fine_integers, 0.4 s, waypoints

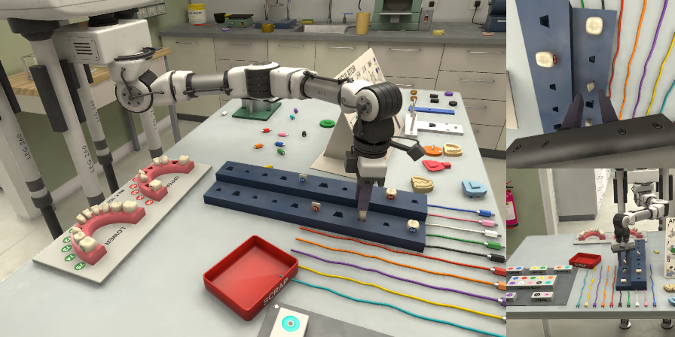R 886 -124 79, -1 1 -100, 26 -97 -1, 27. Base. Camera 904 -759 531, -34 79 -52, 93 37 -5
88583,-12363,7911,-31074,-4034,199,2658,0,0,0

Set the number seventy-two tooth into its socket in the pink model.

89032,-12345,7449,-31131,-3614,144,2658,-4,-1,0
